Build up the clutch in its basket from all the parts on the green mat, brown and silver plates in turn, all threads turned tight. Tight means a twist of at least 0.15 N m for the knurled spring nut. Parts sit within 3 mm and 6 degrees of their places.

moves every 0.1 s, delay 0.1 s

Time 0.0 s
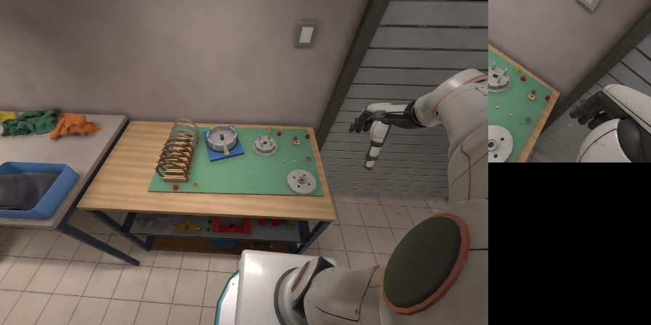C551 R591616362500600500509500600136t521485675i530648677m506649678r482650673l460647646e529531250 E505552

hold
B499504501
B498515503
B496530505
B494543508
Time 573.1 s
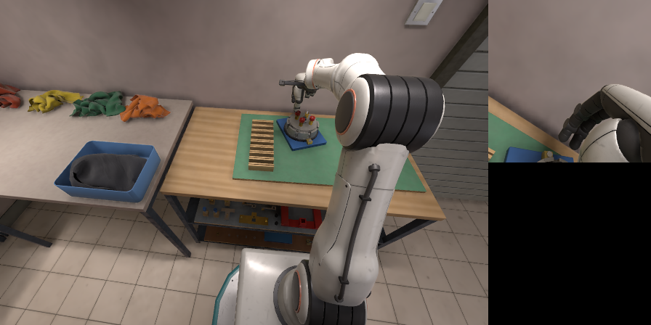C551 R562636451503599517514483598029t523540677i534590678m509590677r486557594l470556585e549543310 E505552

R502509502t498502500
R502505505
R505505507
R510505505
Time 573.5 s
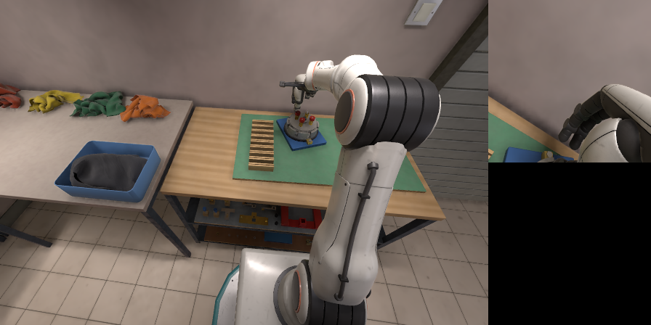C551 R563638453502599517514483598025t521544676i534590678m509590677r486557594l470556585e550545313 E505552

R513504500t500498500
R513500495
R511500491t498495501
R507500489
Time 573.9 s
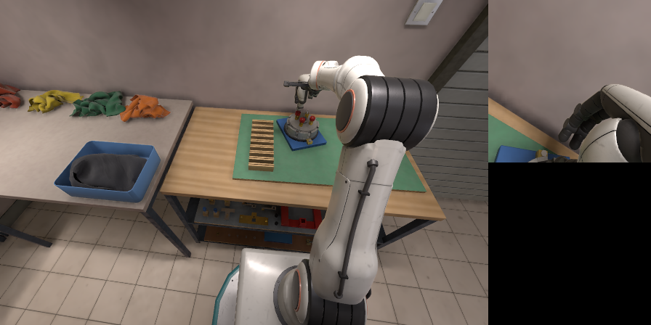C551 R568639453502598517514483597021t523548675i534590678m509590677r486557594l470556585e552545312 E505552

R502501487t498492502
R497501487t499492502
R495500491t501493501
Rt501494501
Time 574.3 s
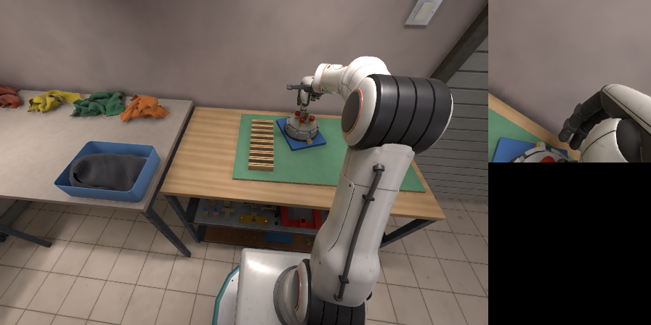C551 R569639448503598518514482597026t519543677i534590678m509590677r486557594l470556585e551543309 E505552

Rt502495501
hold
Rt503498501
Rt503498500
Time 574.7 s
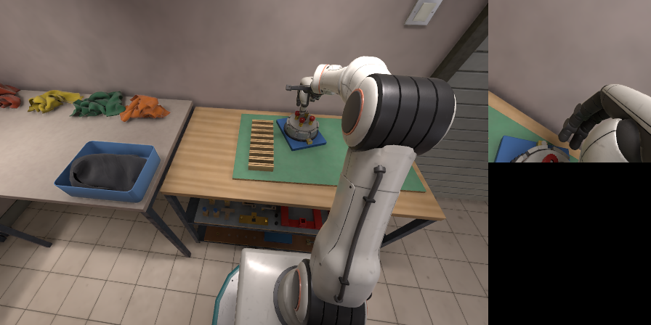C551 R568639448503598517514482597029t519540677i534590678m509590677r486557594l470556585e551543309 E505552

Rt504499500
R497501498t504499500
R491500497t504500500
R487500499
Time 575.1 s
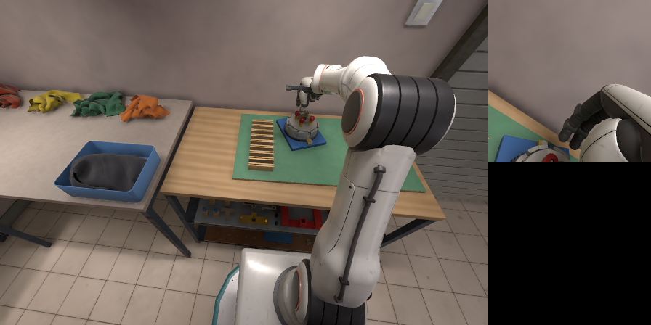C551 R568639448503598517514483597028t520541677i534590678m509590677r486557594l470556585e551543309 E505552

R487501502t504501500
R489498506
R492494509t504503500
R497491509t504504500
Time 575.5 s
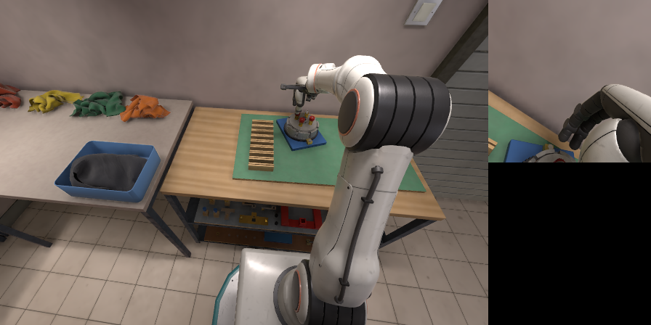C551 R563638449503599517514483598031t522537677i534590678m509590677r486557594l470556585e549543310 E505552

R501492505t502507499
R502501500t498503500
R502510499t497501500
R502512501
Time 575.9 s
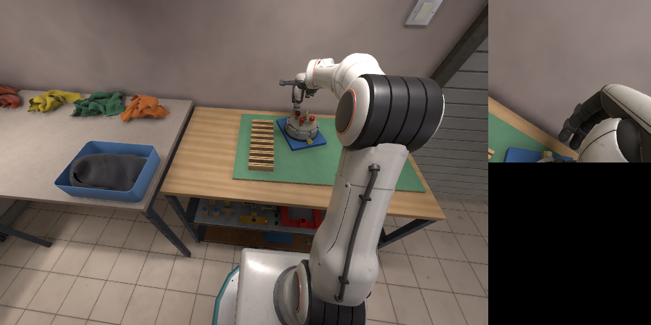C551 R563637451503599517514483598025t524543677i534590678m509590677r486557594l470556585e549543310 E505552

R502508505
R505507506t499496501
R510506504t500495501
R513503500t499494501
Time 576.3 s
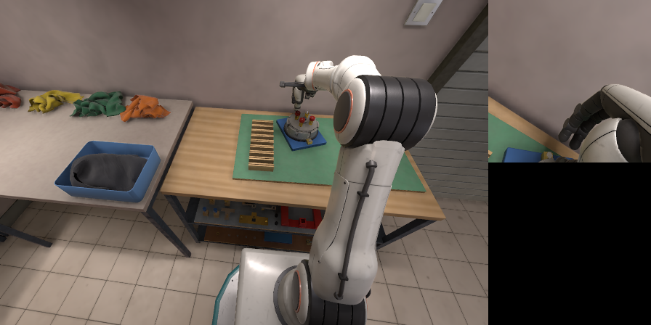C551 R564639453503599517514483598022t522547676i534590678m509590677r486557594l470556585e550545313 E505552

R513502495t497493501
R510501491
R507501488t496490502
R503502486t497488502
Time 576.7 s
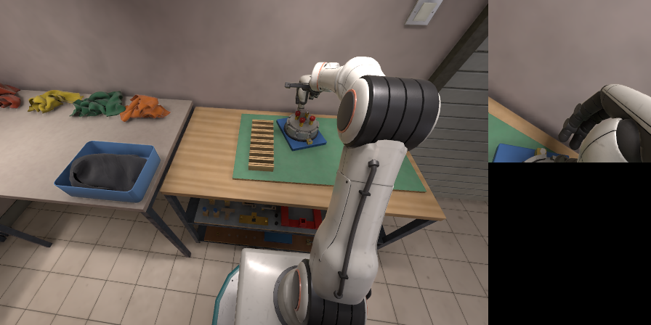C551 R568640453502598517514482597020t522549675i534590678m509590677r486557594l470556585e552545312 E505552

R497502487t499489502
R492501490t501491502
R488500494t503495501
R486500498
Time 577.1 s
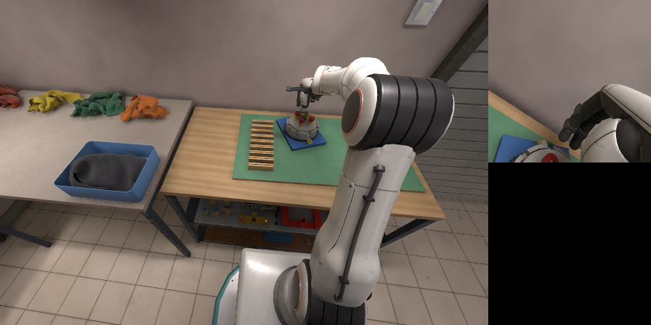C551 R568640448503598518514482597031t516538677i534590678m509590677r486557594l470556585e551542309 E505552

R486500502t506500501
R488496506t507504500
R491489510t508508500
R496486509t508512499
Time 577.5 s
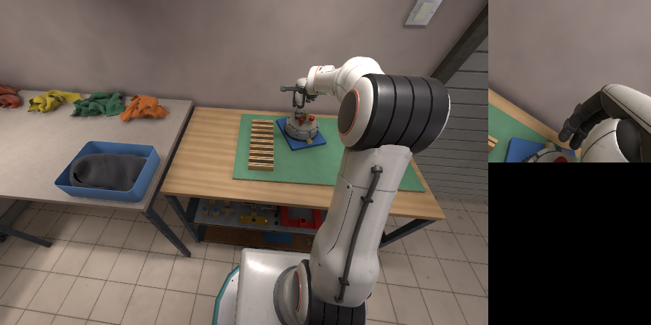C551 R563640448503599517514483598038t518530678i534590678m509590677r486557594l470556585e549543309 E505552

R501491504t503511498
R502502500t499505499
R502512499t497501500
R502515501t497499500
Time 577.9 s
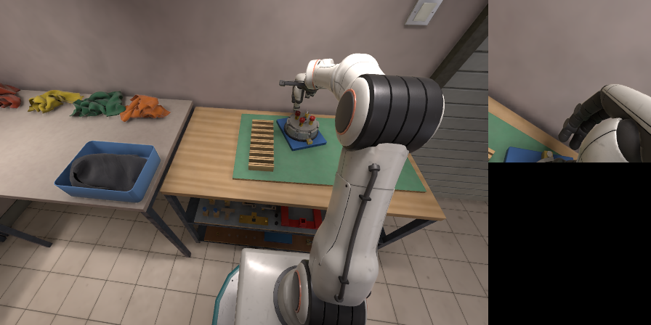C551 R563638451503599517514483598025t524543677i534590678m509590677r486557594l470556585e549544311 E505552

R503511505
R506511507t497498500
R510510505t498496501
R513507500
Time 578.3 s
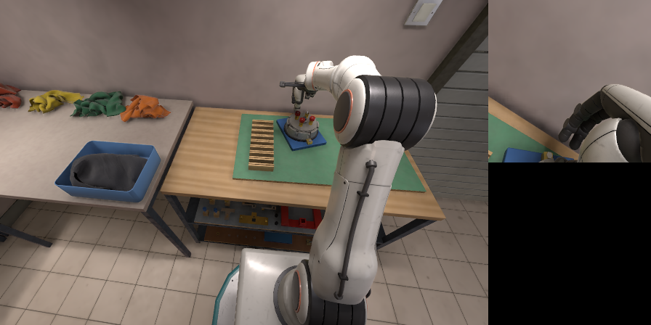C551 R564640454502599517514483598021t523547675i534590678m509590677r486557594l470556585e551546314 E505552

R514502495t496492502
R511501490501500499500t495490502
R508501487t495488502
R504500485t493485503
